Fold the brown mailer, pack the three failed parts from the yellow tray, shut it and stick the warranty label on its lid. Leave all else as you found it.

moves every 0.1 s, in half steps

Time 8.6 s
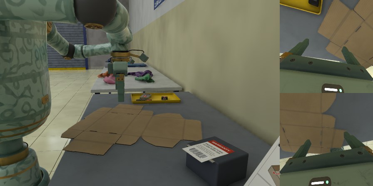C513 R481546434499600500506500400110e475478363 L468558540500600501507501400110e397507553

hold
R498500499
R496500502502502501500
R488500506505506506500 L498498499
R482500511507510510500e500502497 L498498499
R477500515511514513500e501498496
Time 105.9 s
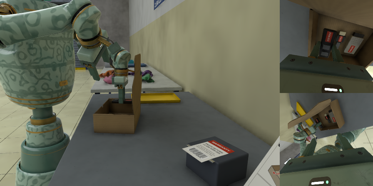C513 R467519426507571570468568434070e392493380 L478570496500600501491501400037e463524566

L500578502e460544500
L500564504
L500542504
L500522504
L500508502
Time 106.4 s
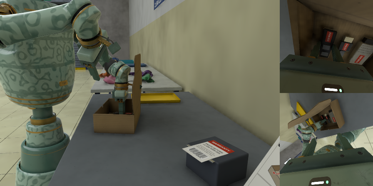C513 R467519426507571570468568434070e392493380 L478585496500600500490500400037e456531565

L500502502
hold
hold
R498512514485482494495 L500500502500500500511
R497522528472462487490 L500494502
R498526532468454485500 L500464502
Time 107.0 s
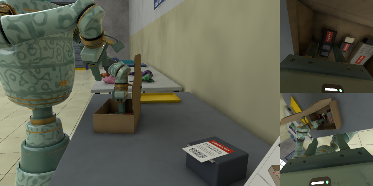C513 R466522429501577563481562424060e396493381 L478585496500600500490500400048e456531565

R497526530468454485495 L500430502
R499526530468454485500 L498406502500504500500
R499526530468454485495 L499394506500508502500
R499526530468454483500 L496402519500524502500
R501524528468454483495 L495418529502544500496
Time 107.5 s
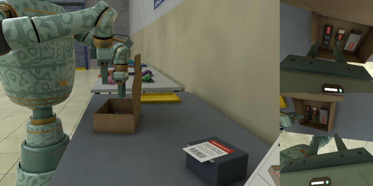C513 R466530438492593535527536411050e407493388 L478560498500600499481499402048e467520568

R503522528468456485500 L492430537502556500500e523462528
R505520526470456485497 L492436541502562502500e516468532
R512516521474452485500 L496440541500566502500e516464534
R522508514478452486500 L502442540500566500496e520452538
R532500502485450490500 L514446537500566500500e518454534
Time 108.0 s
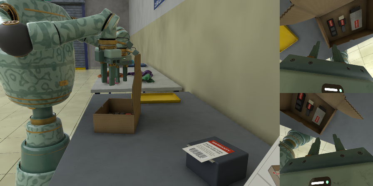C513 R469535444497600507567507426042e416494395 L477543508501600499431500428040e472509577

R543492491491448491500 L530452533500566500500e512458533
R552486482497446492500 L547458529498566498500e507466529
R559480473501444494497 L563464525496564498500e505478524
R563480471504446496500 L573470522494562499500e504486514
R561484471504450498496 L575474520494560497497e501490508
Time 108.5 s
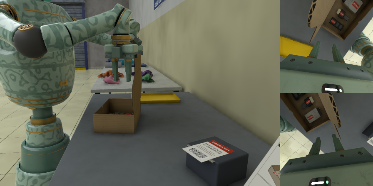C513 R484531438501600504595500470039e423496403 L491532516500600496402499482040e474501584

R544500479504464498500 L560494514496548496500e498500500
R527520489502476498496 L541516508498534496495e496512498
R511540495500488498500 L520538502498518498500
R504548500 L508550497500506498500
R500530502e495528511 L500534498
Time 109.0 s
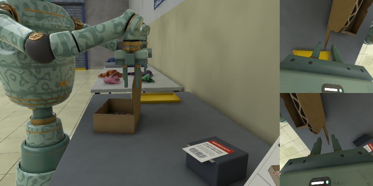C513 R492538436501600506600500491032e425502410 L501537518499600493400500510032e472506583

R498510502 L498512500
hold
hold
hold
hold
R500498498
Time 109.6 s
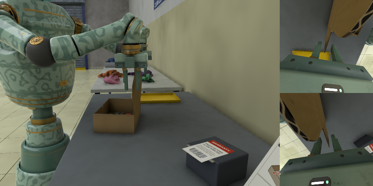C513 R492539436501600506600500490032e425504411 L501539518500600493400501509032e472507583

R500496498
hold
hold
hold
R496500500502508500476 L496498500498492500476
R492500501504518500500 L492498499498482500500
